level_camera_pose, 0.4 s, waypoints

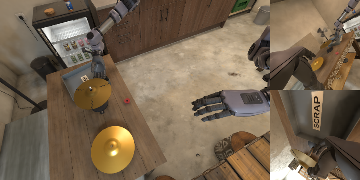R -276 525 502, 9 -21 -97, -4 98 -21, 48, tips 15 15 124, 23 78 126, 5 78 125, -14 78 122, -35 79 110. L 231 404 200, -38 92 4, 92 38 -9, 96, tips 15 12 123, 26 -105 124, 5 -106 125, -16 -106 122, -40 -102 103. Base. Camera 1448, -5 81 59, 100 7 0
R431631375509479403496598479048t500500500i500500500m500500500r500500500l500500500 L558601300462592504592538491096t500500500i500500500m500500500r500500500l500500500 B500500500

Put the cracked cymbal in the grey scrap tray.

R431631374509479403496598479049t500501500m500501500
